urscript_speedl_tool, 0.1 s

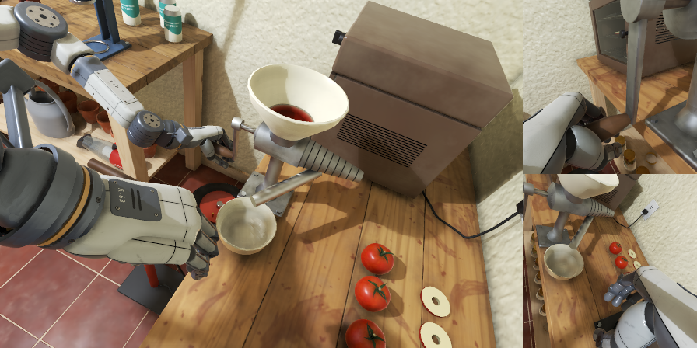R -58 315 147, 0 100 0, 93 0 36, 40, tips 15 19 124, 21 74 125, 4 75 125, -12 75 122, -27 77 110. L 7 541 514, 58 81 -11, -53 27 -81, 6, tips 15 -36 125, 21 -56 125, 4 -57 125, -12 -57 122, -27 -59 109. Camera 1421, 13 74 66, 98 -18 0

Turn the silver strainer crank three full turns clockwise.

speedl(in_tool([0.000, 0.000, 0.000, 0.00, 0.00, 0.00]), a=5) # right
rq_move(148) # right
set_thumb([0.000, 0.000, 0.000]) # right
set_index([0.000, 0.000, 0.000]) # right
set_middle([0.000, 0.000, 0.000]) # right
set_ring([0.000, 0.000, 0.000]) # right
set_little([0.000, 0.000, 0.000]) # right
speedl(in_tool([0.050, -0.261, -0.139, 0.00, 0.00, 0.00]), a=5) # left
rq_move(243) # left
set_thumb([0.000, 0.000, 0.000]) # left
set_index([0.000, 0.000, 0.000]) # left
set_middle([0.000, 0.000, 0.000]) # left
set_ring([0.000, 0.000, 0.000]) # left
set_little([0.000, 0.000, 0.000]) # left
